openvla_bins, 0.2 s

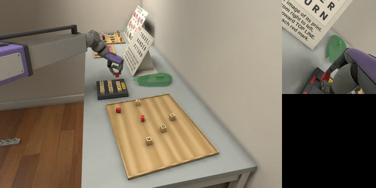R -135 -118 1105, -1 85 53, 98 -11 19, 0, tips 15 34 122, 15 64 122, 7 32 73, -8 29 67, -17 31 59. Base. Camera 1385, 1 -85 -53

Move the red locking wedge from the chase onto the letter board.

140 125 109 128 124 125 0 128 128 128 128 128 128 128 128 128 128 128 128 128 128 128 128 128 128
